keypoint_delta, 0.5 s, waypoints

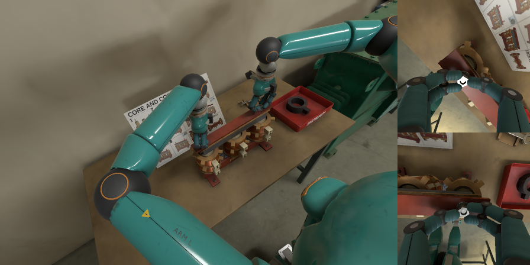R 163 524 519, 1 100 2, 79 -2 61, 8, tips 0 -15 129, 12 13 131, -12 7 131. L -64 525 385, -1 100 -2, 14 2 99, 7, tips 0 14 130, 12 -10 130, -12 -10 130. Base. Camera 755, -12 77 63, 99 16 0

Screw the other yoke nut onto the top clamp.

R500499500506499505492500495t500503498i500495498m500498498 L501499500498499493500500507t500496498i500503498m500503498 B500500500
